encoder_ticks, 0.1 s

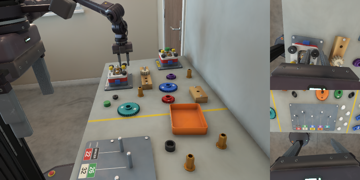R joints 14 137 -9 117 -74 44 113, 340 -437 314, 0 0 -100, 0 -100 0, 110. L joints 112 44 -129 90 -66 15 -138, 524 291 88, 0 1 -100, 100 -4 0, 34. Torso joints 765. Base. Camera 483 -712 470, 8 87 -49, 99 -14 -9
2209,3603,1943,3376,1204,2545,3334,110,3318,2547,575,3075,1298,2219,478,34,765,0,0,2048

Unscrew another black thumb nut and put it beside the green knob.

2209,3603,1943,3376,1204,2545,3334,110,3328,2542,559,3076,1308,2230,356,17,765,0,0,2048
